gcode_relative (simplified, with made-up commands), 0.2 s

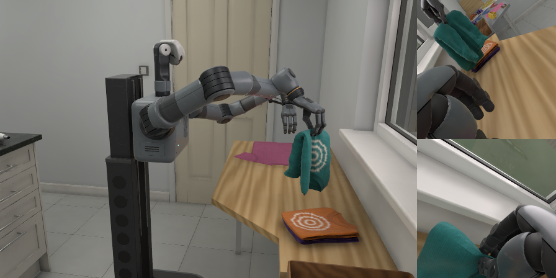R 643 -73 304, 7 -3 -100, 90 -44 8, 0, tips 17 46 120, 25 59 125, 6 58 124, -13 52 121. L 569 374 197, 2 -18 -98, -12 98 -18, 36, tips 16 -21 123, 26 -73 125, 6 -73 124, -15 -73 121. Base. Camera 476 -1389 614, -16 95 -26, 99 17 0

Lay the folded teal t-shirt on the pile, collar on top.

T1 G91 G1 X8.9 Y-18.1 Z1.3 A-1.1 B-1.5 C4.9 S0.0
T2 G91 G1 X0.1 Y-0.5 Z-0.1 A0.0 B0.0 C0.0 S35.6
